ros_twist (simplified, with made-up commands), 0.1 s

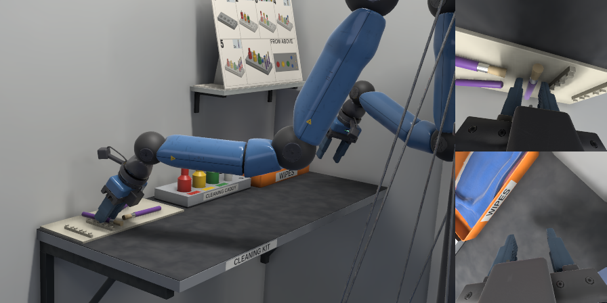R 428 -274 97, 42 0 -91, -52 -82 -24, 50. L 601 461 24, 57 9 -82, -15 99 0, 28. Base. Camera -567 1476 517, 61 -77 -21, -78 -63 5

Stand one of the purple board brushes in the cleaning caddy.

right_twist: {linear: {x: 0.000, y: 0.000, z: 0.000}, angular: {x: 0.00, y: 0.00, z: 0.00}}
right_gripper: {position: 0.050}
left_twist: {linear: {x: 0.000, y: 0.000, z: 0.000}, angular: {x: 0.00, y: 0.00, z: 0.00}}
left_gripper: {position: 0.000}
cmd_vel: {linear: {x: 0.000, y: 0.000}, angular: {z: 0.00}}
